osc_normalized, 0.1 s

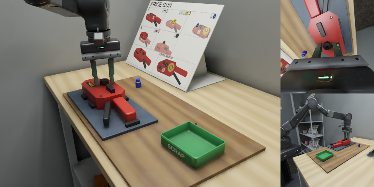R 664 343 74, 0 0 -100, -79 61 0, 36. Camera 177 -204 347, 70 58 -41, 62 -78 -5

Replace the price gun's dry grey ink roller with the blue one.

[0.007, -0.002, -0.001, -0.001, 0.000, -0.331, 0.34]
